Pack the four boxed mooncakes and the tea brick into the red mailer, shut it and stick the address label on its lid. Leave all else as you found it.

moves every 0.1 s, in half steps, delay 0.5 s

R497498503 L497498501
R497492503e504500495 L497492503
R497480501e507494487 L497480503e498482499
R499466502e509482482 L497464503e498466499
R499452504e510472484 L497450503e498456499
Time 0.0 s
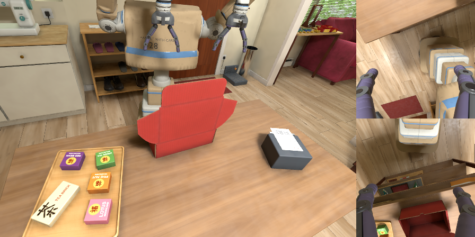C539 R487566458500600500600500509126t500426646i500574647e433495479 L566563466500600500400500491126t500575646i500426647e596497512

R497442503e512466491 L499442502e494450500
R497446503e511464498 L499444502e491452501
R497452503e508462501 L497450501e494456500
R497456501e506462502 L497456503e499458497
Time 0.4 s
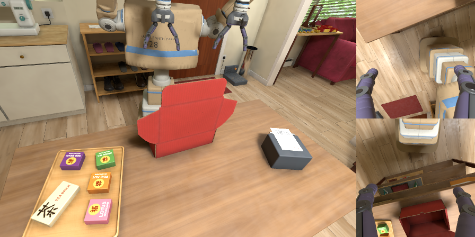C539 R487564458500600500600500509126t500426646i500574647e433494478 L566561466500600500400500491126t500575646i500426647e596496512

R497460501e503462499 L497460503e501460496
R497462501e501462498 L497462501e501460496
R497470503e499464491 L497468501e506464494
R497484503e499480491 L497482501e505478493
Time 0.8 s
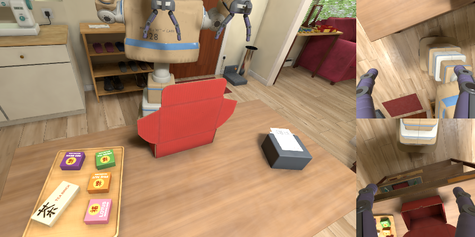C539 R487554458500600500600500509126t500426646i500574647e435487476 L566550467500600500400500491126t500575646i500426647e595486513

hold
R497498501
hold
hold
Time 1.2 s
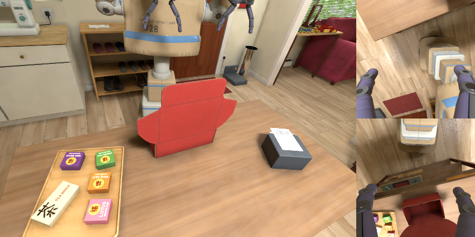C539 R487544458500600500600500509126t500426646i500574647e436479476 L566541466500600500400500491126t500575646i500426647e595477513

hold
B504500505
B512499515
B522498527
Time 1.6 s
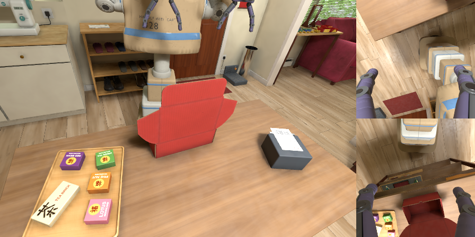C539 R487543457500600500600500509126t500426646i500574647e435476475 L566540466500600500400500491126t500575646i500426647e595474513

B530497538
B536497545
B540496550
B542496553
B540497550
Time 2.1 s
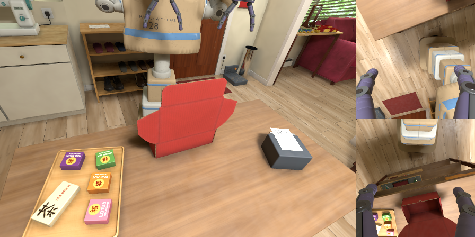C539 R489543456500600499599500511126t500426646i500574647e436476472 L567540467500600500401500490126t500575646i500426647e596474512

B536498545
B529498536
B521498527
B511498514
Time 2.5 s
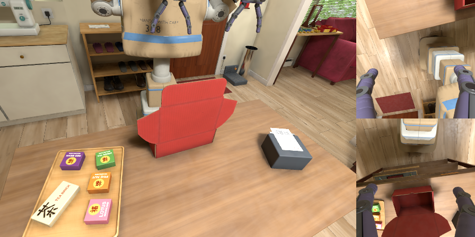C539 R497543443500600500598500521126t500426646i500574647e445476451 L574540462500600500402500479126t500575646i500426647e597474512

hold
hold
hold
hold
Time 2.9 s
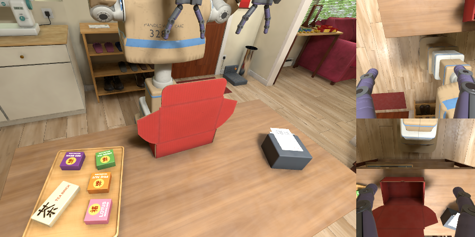C539 R511543429500600500593501536126t500426646i500574647e456476431 L584540459500600500407500464126t500575646i500426647e599474513

hold
hold
hold
R494500500500498500500t500501500i500499500 L496498501499498502500t500499500i500501500
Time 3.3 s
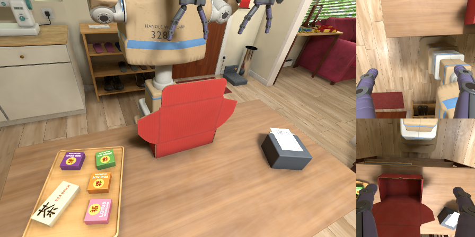C539 R512543427500600499592500539126t500426646i500574647e458476428 L585540459500600500408500462126t500575646i500426647e599474513

R484506486497486501500t500512500i500488500e487496493 L494502487499490510500t500488500i500512500e506506494
R467514467497472501500e468490489 L491506471497478520500e517514487
R447524445495452502500t500510499i500490499e447482488 L488510456496468530500t500489500i500511500
R430532429494436504500t500507499i500490499e436486482 L485512446495462539500t500493500i500511500
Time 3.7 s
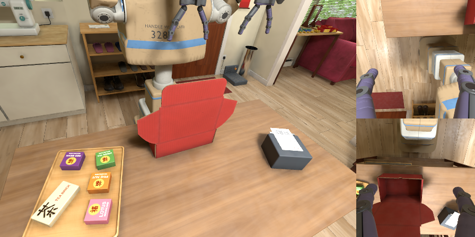C539 R513543427500600500592500538126t500426646i500574647e458476428 L585540459500600500408500462126t500575646i500426647e599474512

R422536422492428506500t500506500i500489500e435494473 L486514444494458540500t500494500i500511500
R420538419492426506500t500506500i500488500e438502470 L486514444492458540500t500495500i500511500
R417540416492424506500t500506500i500489500e438506470 L486516444492456542500t500494500i500511500
R417540416492424506500t500507500i500495500e440510472 L484516443494456542500t500493500i500511500
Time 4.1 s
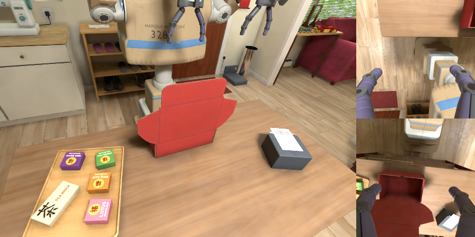C539 R510545423499600499588502548112t500435647i500564647e454475426 L584541456492600499411493454112t500565646i500436647e601475511

R416540413490422505500t500508500i500496500 L483516441494456542500t500492500i500511500
R417538416490424505500t500500501e437526463 L479514440494458542500t500492500i500512500
R418538414490424505500t500504500i500485499e432542453 L476516436497460545500t500492500i500512500
R416540413489424507500t500502500i500499500e431550455 L471518432501464547500t500492500i500512500
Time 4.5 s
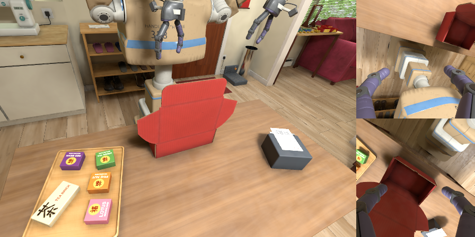C539 R494553406498600493553508585091t500444646i500552647e440473421 L581544443465593489435468431091t500556646i500448647e611486508

R417544411488420509500t500504499e429562456 L466520427504466550500t500493500i500512500
R420548415488418509500t500502500e432564464 L461520423507470553500t500489500i500506500
R430554420485414512500e443564469 L456520421509474554500t500488500i500506500
R441560426483410513500t500501500e451568470 L453520418510478556500t500488500
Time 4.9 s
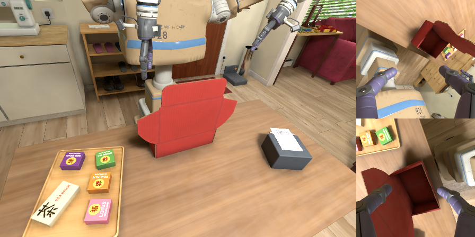C539 R479561390500599487506513599077t500451646i500546647e425477414 L578548432447581474467452419072t500548646i500460647e621500508

R457564440480412516500i500501500e461570472 L452520420510480556500t500497499i500506499
R471570450475412517500e466574475 L451522417512480557500t500489497i500518494
R483574458473412518500e472578477 L449522416512480557500t500496499i500505499
R489576464473414518500e474574483 L451520421511482555500t500490498i500510497
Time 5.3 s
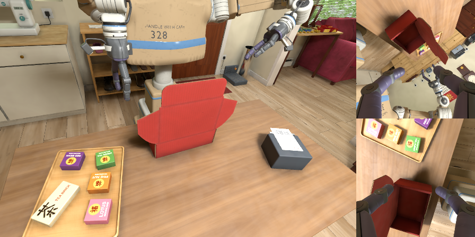C539 R460572369505598481444518581072t500454646i500543647e409489405 L570552414429557459511451413046t500537647i500474647e625513503

R494582475475426517500e479572486 L461514442506486542500t500501501i500491502
R496590482478438515500e485572488 L472510460504490531500i500491502
R497572490484460509500 L483502481502494518500
R499550497490480503500
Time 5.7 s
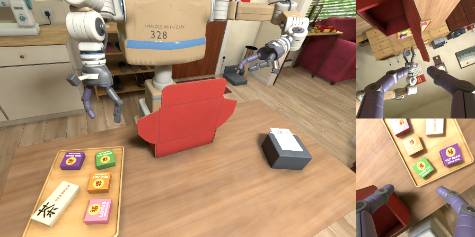C539 R451587355509596473405517526072t500455646i500544647e399504400 L561557395418530451541471413027t500526646i500482646e624527490

R502524501496492501500
hold
hold
hold
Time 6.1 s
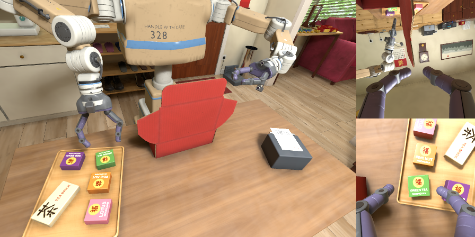C539 R449605348515592464405503469072t500455646i500544647e394519397 L553560381417507444555492417022t500521645i500483645e618542479

hold
hold
R501494504 L499494504
hold
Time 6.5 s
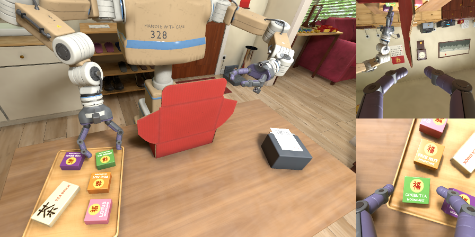C539 R449613348517591462408500460072t500455646i500544647e393523396 L552560381418505443556494418027t500523646i500478646e618543479

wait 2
R497518503500504500500t500505500i500495500
R495540502500506500500
R495548502t500505500i500495500
R497540503498502499500t500505500i500495500
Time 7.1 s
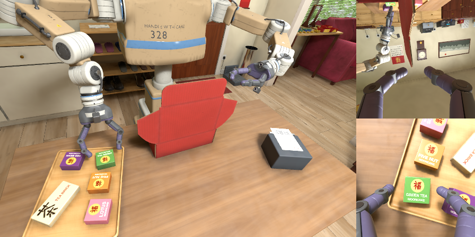C539 R449612348517591461408500461072t500455646i500544647e393523396 L552560381418505443556494418027t500523646i500478646e618543479

R499522504t500505500i500495500
R499506504t500505500i500495500
R499498502500500500500t500505500i500495500
Rt500505500i500495500
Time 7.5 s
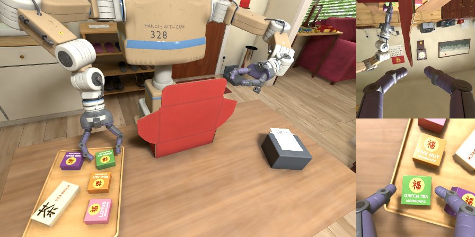C539 R449617348516591461407500463066t500459646i500541647e394526396 L552560381418505443556494418027t500523646i500478646e618543479

Rt500503499
Rt500507499i500488498
Rt500512497i500480495
R501492503t500513497i500479495
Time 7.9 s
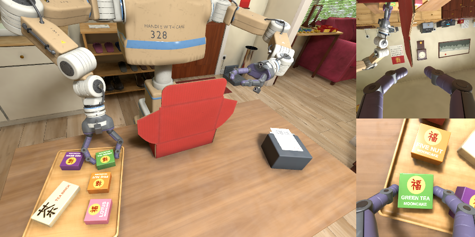C539 R448623348516591461407500463054t500465646i500536647e395529395 L552560381418505443556494418027t500523646i500478646e618543479

R501474503t500515497i500479495
R502452505
R508426513
R517408523t500514497e507446505
R540414544499498502500e524448498 L501496504
R565430563499496502500e544454490
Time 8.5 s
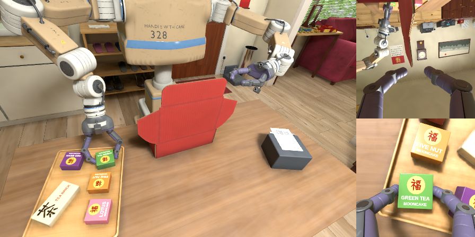C539 R448623348516591461407500464050t500467646i500533646e395529395 L552560381418505443556494418027t500523646i500478646e618543479

R586460570e571466478
R598482571502498501500e598474473
R601496567e614482477
R605500569e622484484
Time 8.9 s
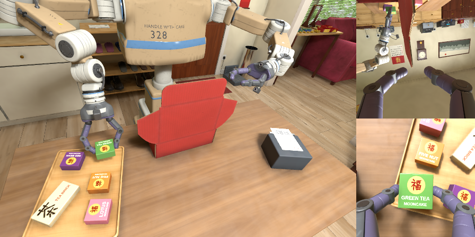C539 R449611349516590461407501464049t500467646i500533646e393521397 L552560381418505443556494418027t500523646i500478646e618543479

R601500567
R603500568500498500500
R603500568
R603500568e622498528
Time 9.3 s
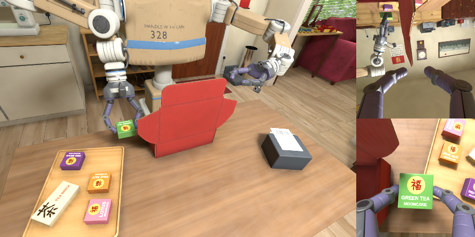C539 R464599362516590460408500462049t500467646i500533646e407513393 L552559381418505443556494418027t500523646i500478646e618543479

R598500564e614486542
R586500556e596486546
R563498543e567500534
R539498528e540508520
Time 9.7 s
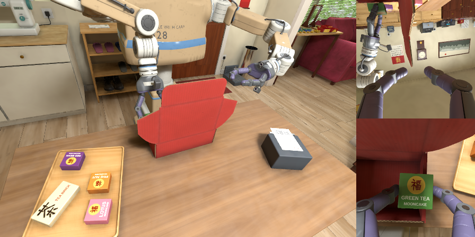C539 R489600378516591461408500461049t500467646i500533646e433511392 L552560381418505443556494418027t500523646i500478646e618543479

R518498515
hold
hold
hold
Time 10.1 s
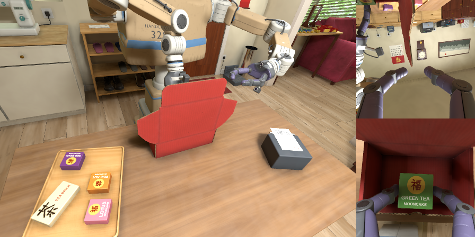C539 R511601391516591461408499461049t500467646i500533646e459508400 L552560381418505443556494418027t500523646i500478646e618543479

hold
hold
R494498500
hold
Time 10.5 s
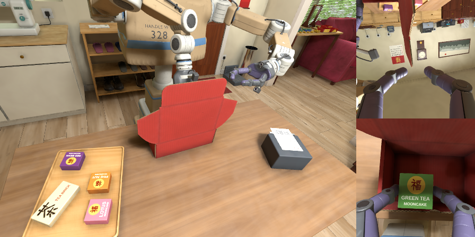C539 R517601395516591461408500461049t500467646i500533646e464509404 L552560381418505443556494418027t500523646i500478646e618543479

hold
hold
R498514499
R499532497
R499554497
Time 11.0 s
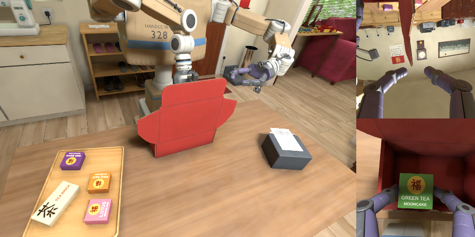C539 R516601395516591461408500460049t500467646i500533646e464509403 L552560381418505443556494418027t500523646i500478646e618543479

R497568497
R498570499
R497560501
R497544503
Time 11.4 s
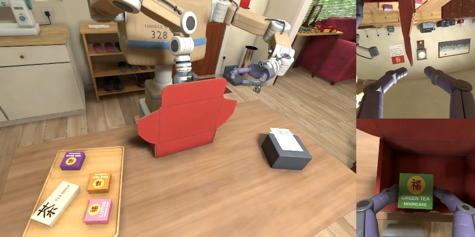C539 R516604394516591461408500461049t500467646i500533646e464510403 L552560381418505443556494418027t500523646i500478646e618543479

R497526503
R497512501
hold
hold
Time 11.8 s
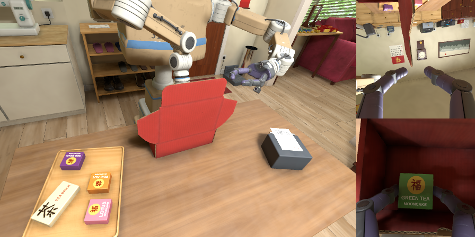C539 R517618393516591461408500461049t500467646i500533646e467520402 L552560381418505443556494418027t500523646i500478646e618543479

Rt500510498i500484497
R497492501t500504499i500495499
R497472501t500499500i500501500
R497448501t500497500i500503500
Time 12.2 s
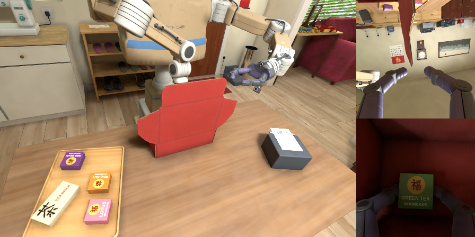C539 R517623394517591461408500460049t500467646i500533646e468526402 L552560381418505443556494418027t500523646i500478646e618543479

R496418501t500495500i500504500
R488398498t500488500i500511500
R457412478500502500500t500491500i500509500
R423438454500504500500i500505500e416450473
R397468438500504500500e392472462
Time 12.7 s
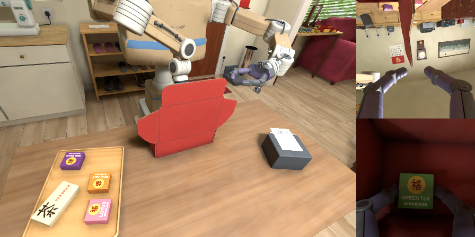C539 R517620393517591461408500460053t500466646i500535647e467524402 L552560381418505443556494418027t500523646i500478646e618543479

R386488432500504500500e383488465
R382496431500506500500
R382498433501506503500
R383498434499504502500
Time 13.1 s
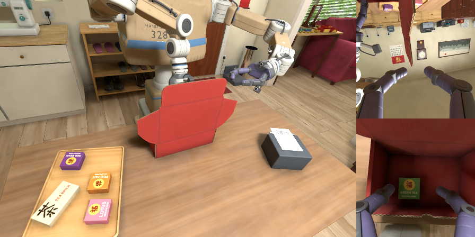C539 R511602390517591461408500461072t500455646i500544647e460511400 L552560381418505443556494418027t500523646i500478646e618543479

R384498432500504500500
R388500427500508500500
R395506419500510500500
R417518403499516502500
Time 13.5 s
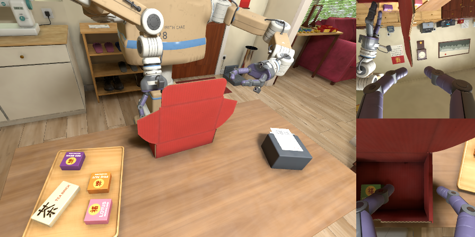C539 R486599375516591460407501464073t500455646i500544647e435507393 L552560381418505443556494418027t500523646i500478646e618543479

R445528390499522502500
R470538386499524502500
R488542396497524501500
R496538422496516499500
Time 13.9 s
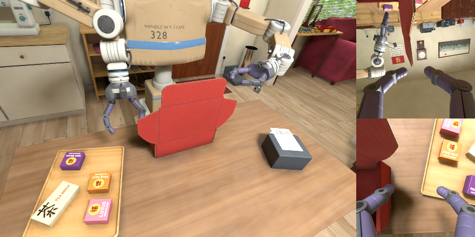C539 R462600359514591460405501469073t500455646i500544647e407511394 L552560381418505443556494418027t500523646i500478646e618543479

R499530453496508499500
R501514479
hold
hold
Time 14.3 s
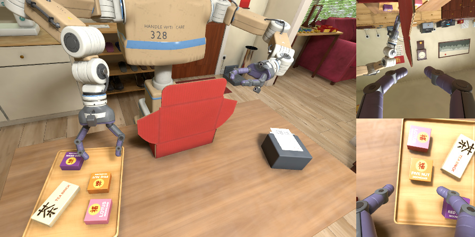C539 R451607336507591460401500483073t500455646i500544647e404518393 L552560381418505443557494418027t500523646i500478646e618543479

hold
R501498503
hold
R503498503
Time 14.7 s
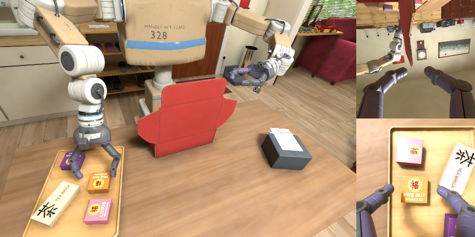C539 R450613326505591458401500489073t500455646i500544647e412524390 L552560381418505443556494418027t500523646i500478646e618543479

hold
R502498505
hold
hold
R499496502
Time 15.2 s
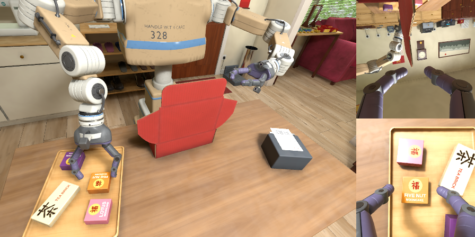C539 R450613326505591458401500489073t500455646i500544647e412524390 L552560381418505443556494418027t500523646i500478646e618543479

R499506504t500505500i500495500
R498526506
R496540505t500505500i500495500e506540494
R497542503t500505500i500495500e506544496 Le497502497
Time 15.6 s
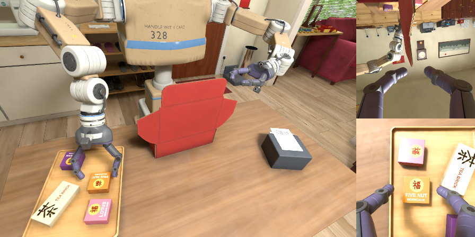C539 R451613326505591458401500489073t500455646i500544647e412524390 L552560381418505443556494418027t500523646i500478646e618543479

R497534503t500505500i500495500e510530497
Rt500505500i500495500e507516498
Rt500505500i500495500
Rt500505500i500495500
Rt500502500
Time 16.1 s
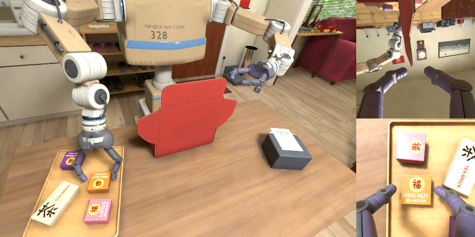C539 R451618327505591458401500489064t500459646i500540647e412528390 L552560381418505443556494418027t500523646i500478646e618543479

Rt500507499i500488498
Rt500512497i500481495
Rt500513497i500480495
R501486504t500515497i500479495
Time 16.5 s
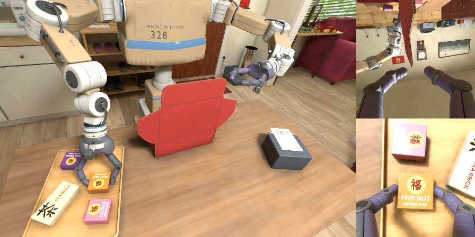C539 R451623327505591458401500489054t500464646i500536647e412532389 L552560381418505443556494418027t500523646i500478646e618544479

R500464506
R502438518500498500500
R503416539500494500500
R508412568500488500500
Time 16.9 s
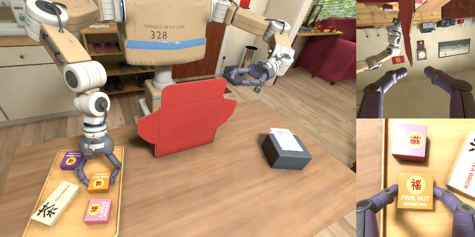C539 R451623327505591458401500489051t500466646i500533647e412532389 L552560381418505443556494418027t500523646i500478646e618543479

R510432599502480501500
R521454615502476501500
R542468616502478501500
R566480608501482503500
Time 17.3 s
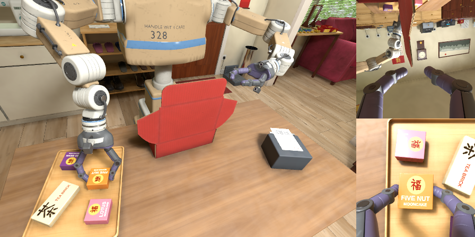C539 R451617328505591458401500488049t500467646i500533646e410528390 L552560381418505443556494418027t500523646i500478646e618544479

R588490594502486501500e581476482
R602498584502490501500e608470481
R604500579500494500500e622478485
R603502576500494500500e625488495
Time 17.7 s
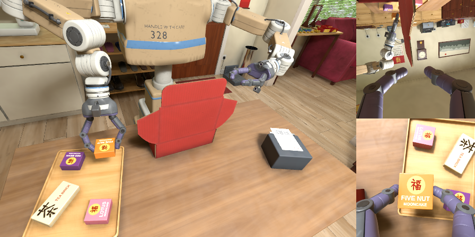C539 R453603344510590458402500478049t500467646i500533646e399519394 L552560381418505443556494418027t500523646i500478646e618544479

R599502573503494499500
R586500564503494499500
R564498548
R534498529500498500500e550490515
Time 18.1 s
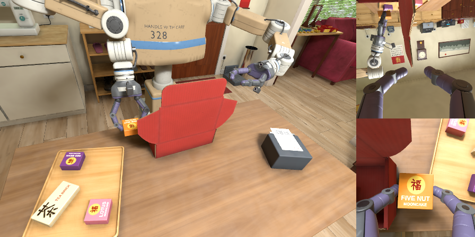C539 R469600365514590460406500466049t500467646i500533646e413513392 L552560381418505443556494418027t500523646i500478646e618544479

R512498513
R501498504501498498500
hold
hold
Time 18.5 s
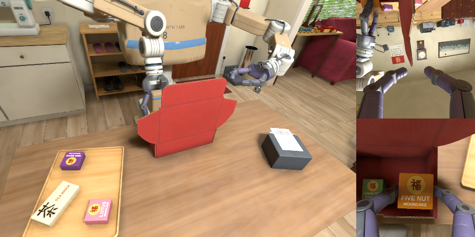C539 R491601381516591461407500462049t500467646i500533646e439511392 L552560381418505443556494418027t500523646i500478646e618544479

hold
R497496501
R496496501
R494496500
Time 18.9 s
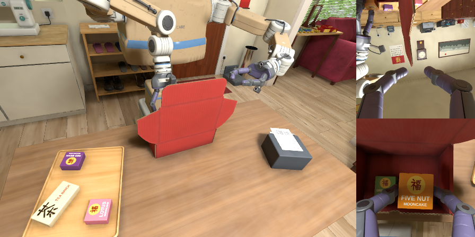C539 R498601386516591461408500461049t500467646i500533646e445510394 L552560381418505443556494418027t500523646i500478646e618544479

hold
hold
hold
R499512502
R498532499
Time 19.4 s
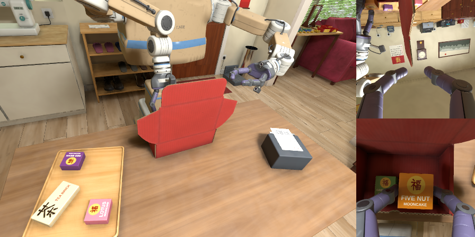C539 R497601386517591462408500460049t500467646i500533646e444510394 L552560381418505443556494418027t500523646i500478646e618544479

R498554499
R497570501
R497570501
R497560501498498499500
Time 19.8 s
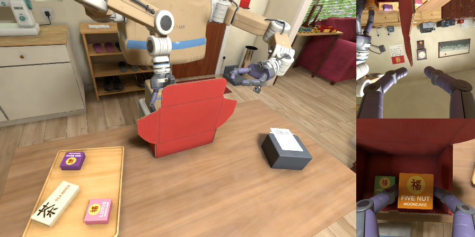C539 R497601385517591462408500460049t500467646i500533646e444510394 L552560381418505443556494418027t500523646i500478646e618544479

R497542503
R497528503
R497512503
hold
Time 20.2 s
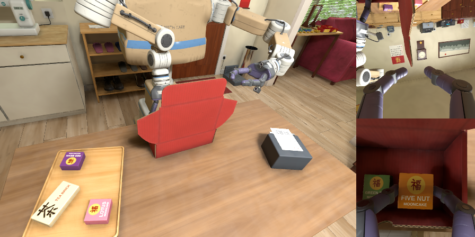C539 R497615385517591462408500460049t500467646i500533646e446518392 L552560381418505443556494418027t500523646i500478646e618544479

hold
Rt500507498i500489498
R498492499t500499500i500499500
R497474501t500498500i500502500
